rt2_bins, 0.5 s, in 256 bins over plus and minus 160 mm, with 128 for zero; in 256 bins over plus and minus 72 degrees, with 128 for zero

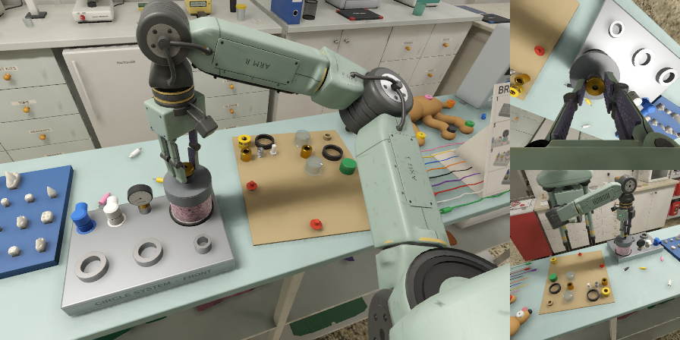R 609 253 178, 0 1 -100, -56 83 1, 30. Base. Camera 192 255 558, 68 -24 -69, -28 -96 5

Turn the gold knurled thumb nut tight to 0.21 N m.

0 128 128 128 127 128 29 202 128 128 128
